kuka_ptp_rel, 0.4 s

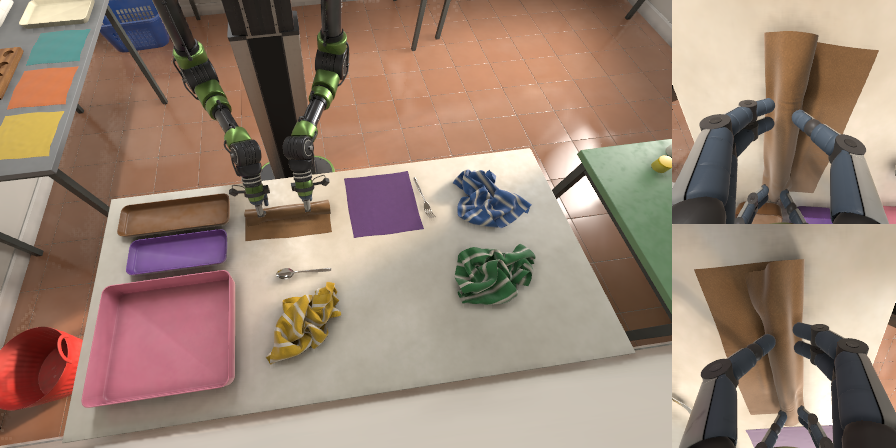R joints -24 -7 95 -19 -52 -149, 452 -85 55, -1 1 -100, -100 0 1, 19, tips 0 -18 145, 12 18 146, -12 18 146. L joints -25 -6 94 -20 -53 -147, 453 76 53, -1 0 -100, 100 1 -1, 19, tips 0 18 146, 12 -18 147, -12 -18 147. Torso joints 765. Base. Camera 1044 117 1057, -44 5 -90, 13 99 -1

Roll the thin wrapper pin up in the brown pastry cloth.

R: PTP_REL {A1 -0.42, A2 -0.52, A3 0.36, A4 -0.78, A5 0.16, A6 0.75}
R: GRIP(8.1)
R: SET_thumb({thumb_x 0.0, thumb_y 2.6, thumb_z 0.4})
R: SET_index({index_x 0.0, index_y 1.2, index_z 0.4})
R: SET_middle({middle_x 0.0, middle_y -3.2, middle_z 0.4})
L: PTP_REL {A1 -0.12, A2 -0.62, A3 0.61, A4 -0.21, A5 0.33, A6 0.31}
L: GRIP(6.0)
L: SET_thumb({thumb_x 0.0, thumb_y -4.7, thumb_z -0.2})
L: SET_index({index_x 0.0, index_y 6.5, index_z -0.4})
L: SET_middle({middle_x 0.0, middle_y 4.4, middle_z 0.3})
